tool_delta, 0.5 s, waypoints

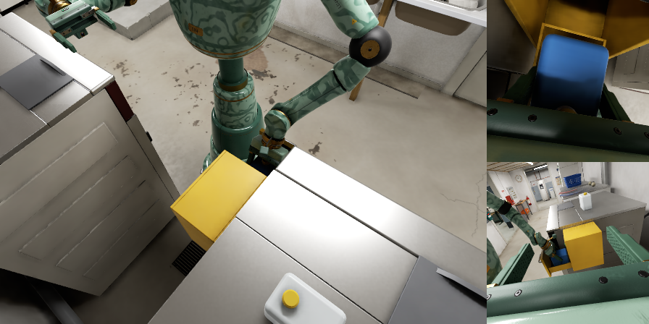R -418 444 678, 73 7 -68, -68 1 -73, 110. L 9 835 471, -30 86 -40, -80 0 60, 81. Camera 1774, -4 85 53, 100 5 0

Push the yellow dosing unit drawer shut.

R500500500 L530500446501500501517
